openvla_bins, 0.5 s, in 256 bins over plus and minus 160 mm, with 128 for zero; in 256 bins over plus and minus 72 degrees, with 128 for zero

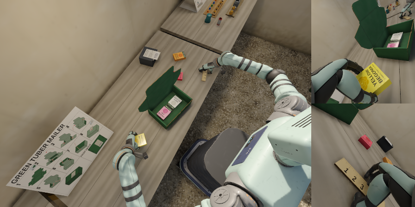R 373 -233 1109, 4 40 92, -97 -22 14, 26, tips 13 13 91, 13 66 91, 5 37 63. L -100 204 782, 24 33 91, 28 87 -39, 56, tips 13 -6 105, 17 -74 106, 4 -74 105. Base. Camera 937, -4 -40 -92

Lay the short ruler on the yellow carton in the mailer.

128 128 128 128 128 128 58 128 132 128 128 124 129 128 128 128 128 128 128 128 128 128 129 128 128 128 128 128 128 128 128 128 128 128 128
